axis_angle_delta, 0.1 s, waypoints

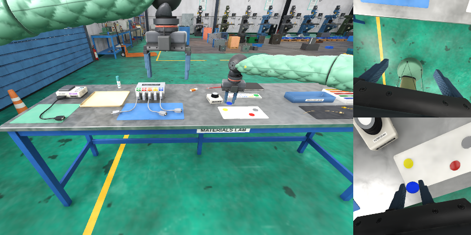R 952 -180 85, 8 0 -100, 0 -100 0, 31. L 632 104 323, 0 0 -100, 0 -100 0, 110. Camera 152 11 472, 83 11 -54, 13 -99 0

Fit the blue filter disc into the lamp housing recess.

right position: 3.3 2.4 3.0; rotation: -0.06 -1.00 -0.01 2.5; gripper: 2.6
left position: 0.1 0.0 -0.1
